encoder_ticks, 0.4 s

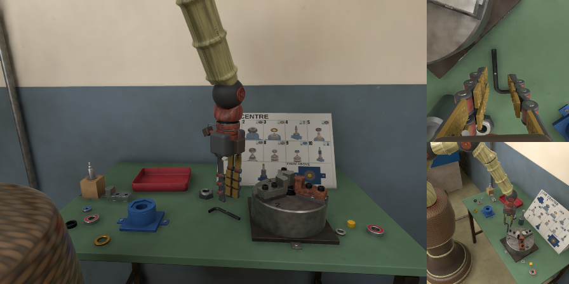R joints 26 34 30 85 0 30 95, 566 -259 830, 0 0 -100, -86 51 1, 30. Torso joints 274. Base. Camera -81 -373 1168, 93 22 -28, 23 -97 -1
2343,2440,2395,3013,2050,2392,3127,30,274,0,0,2048

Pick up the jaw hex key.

2344,2442,2397,3013,2052,2383,3125,30,274,0,0,2048
